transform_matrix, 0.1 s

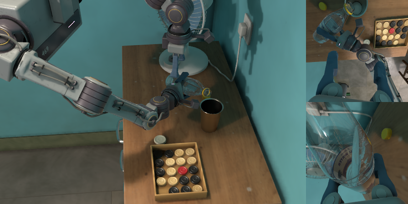R 448 152 100, 26 95 -15, 29 -23 -93, 60. L 445 30 270, 0 0 -100, 4 -100 0, 72. Base. Camera 648 -805 896, -24 70 -67, 95 31 -2
right matrix: 0.922 0.287 0.261 0.448 -0.200 -0.226 0.954 0.152 0.332 -0.931 -0.151 0.100; gripper: 0.060
left matrix: 0.999 0.044 0.002 0.445 0.044 -0.999 0.002 0.030 0.002 -0.002 -1.000 0.270; gripper: 0.072
base: 0.000 0.000 0.000

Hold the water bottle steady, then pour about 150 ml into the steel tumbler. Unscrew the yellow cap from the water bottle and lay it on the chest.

right matrix: 0.954 0.160 0.254 0.446 -0.237 -0.120 0.964 0.154 0.185 -0.980 -0.077 0.114; gripper: 0.055
